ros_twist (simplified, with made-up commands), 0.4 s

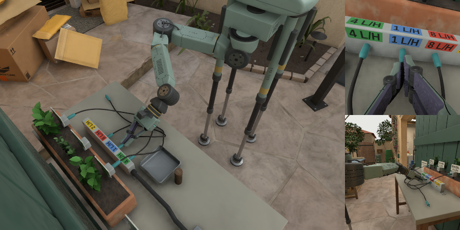R 821 -144 882, 84 -20 -50, -12 -98 17, 4. Base. Camera 1126 325 1709, -49 -39 -78, -61 79 0

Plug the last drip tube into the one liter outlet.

twist: {linear: {x: -0.042, y: 0.008, z: 0.001}, angular: {x: 0.00, y: 0.00, z: 0.00}}
gripper: {position: 0.000}
cmd_vel: {linear: {x: 0.004, y: 0.000}, angular: {z: 0.002}}
